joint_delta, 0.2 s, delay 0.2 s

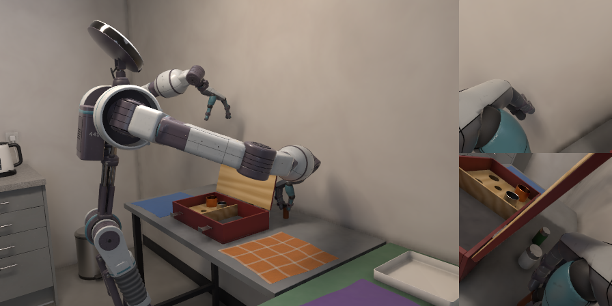R joints 74 44 -79 76 112 -68 -80, 698 -211 918, 2 1 -100, -18 98 1, 17, tips 22 39 153, 30 75 154, 5 76 155. L joints 108 65 -80 122 70 -87 63, 608 276 1307, 0 0 -100, -99 -12 0, 119, tips 22 14 152, 30 -130 154, 6 -130 154. Torso joints 561. Base. Camera -338 -1608 1493, 47 87 -18, 88 -48 -3

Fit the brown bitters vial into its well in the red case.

R516557514498533429438485t501520494i499487496m501492497 B500500500
